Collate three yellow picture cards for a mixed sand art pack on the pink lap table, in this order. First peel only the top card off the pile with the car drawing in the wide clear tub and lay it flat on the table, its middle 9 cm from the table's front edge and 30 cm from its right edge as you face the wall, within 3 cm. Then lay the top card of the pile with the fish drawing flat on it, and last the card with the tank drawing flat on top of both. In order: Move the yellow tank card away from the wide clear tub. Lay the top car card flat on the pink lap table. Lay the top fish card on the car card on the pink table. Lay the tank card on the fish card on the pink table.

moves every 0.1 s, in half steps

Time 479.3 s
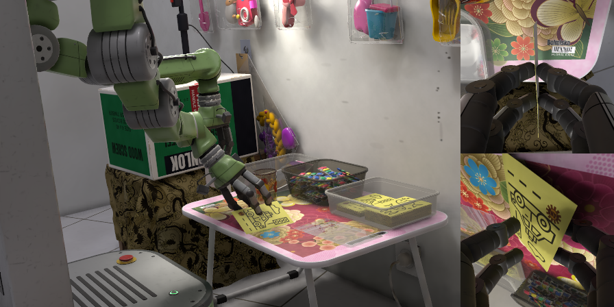C512 R504620655557581489455543578034t518475647i518525647m482525646r482475647e456543591 L481600709500600500414500450000t518506648i518491649m482494649r482509649e420526663

R492502512516500509500t500493500i500507500m500507500r500493500
R492502510520500511500t500498500i500503500m500503500r500497500
R495502509525500514500t500494500i500506500m500506500r500494500
R496504507527500515500t500498500i500502500m500503500r500498500
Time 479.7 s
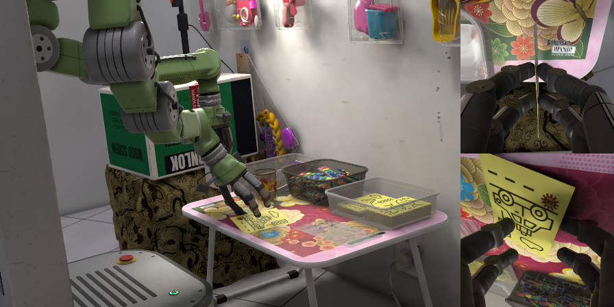C512 R503621657550587502452526584045t518470647i518530647m482530646r482470647e456544586 L481600709500600500414500450000t518506648i518491649m482494649r482509649e420526663

R494502506529500516500t500496500i500504500m500504500r500496500
R496498505529500516500t500498500
R496484505525500514500
R496472505521500513500
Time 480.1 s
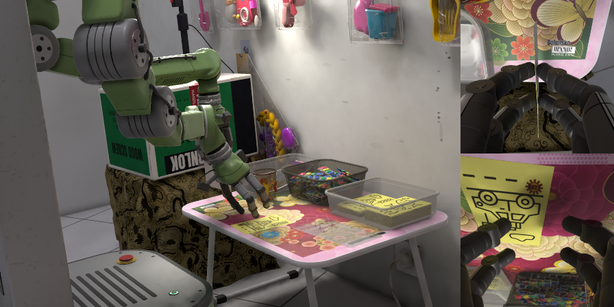C512 R501620659540590519450504586050t518467647i518533647m482533646r482467647e455545577 L481600709500600500414500450000t518506648i518491649m482494649r482509649e420526663

R497478503513498506500
hold
R500498500502500501500
hold
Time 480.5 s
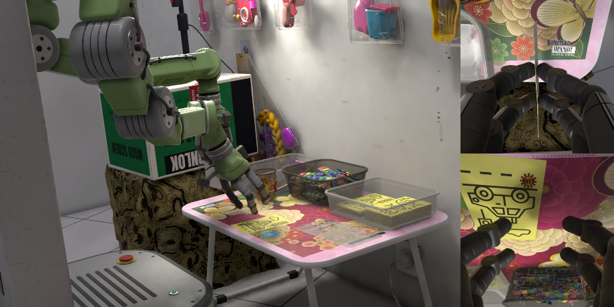C512 R501618660538590523450500586050t518467647i518533647m482533646r482467647e455544574 L481600709500600500414500450000t518506648i518491649m482494649r482509649e420526663

hold
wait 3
R501502498
hold
hold
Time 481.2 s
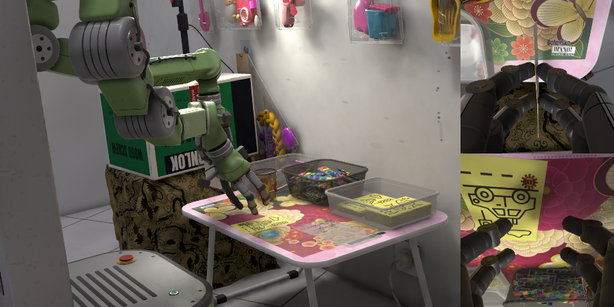C512 R501618660538590522450500586050t518467647i518533647m482533646r482467647e455545574 L481600709500600500414500450000t518506648i518491649m482494649r482509649e420526663

hold
R511474497495500496500t500502500i500497500m500498500r500503500
R527452494491500495500t500505499i500493499m500493499r500507499
R555444486489500494500t500502500i500498500m500498500r500502500
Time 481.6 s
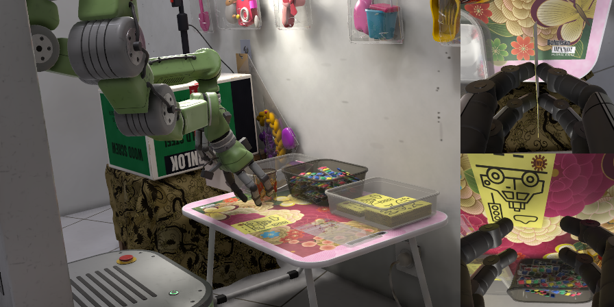C512 R505612659540590519449504586043t518470646i518529646m482529646r482471646e455543575 L481600709500600500414500450000t518506648i518491649m482494649r482509649e420526663

R578448475489500494500
R593454467490500492500
R596464464492500493500
R598474462491500495500i500501500
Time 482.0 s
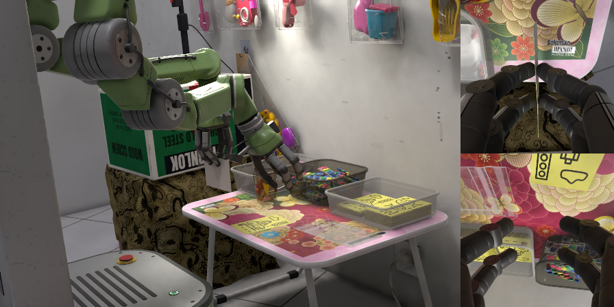C512 R525603651543589513449512585045t518470647i518530647m482530646r482470647e459541577 L481600709500600500414500450000t518506648i518491649m482494649r482509649e420526663

R600478463493502496500
R601482461493502496500
R600486459496500494500
R600488459496500494500
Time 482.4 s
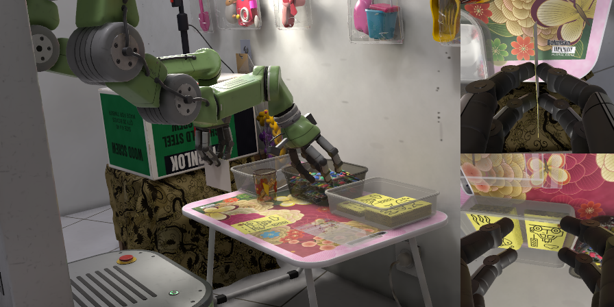C512 R547600643546589509450517585045t518470647i518531647m482530646r482470647e466540580 L481600709500600500414500450000t518506648i518491649m482494649r482509649e420526663

R600490459495500496500
R601490461495500496500
R597492460495500496500
R580494467
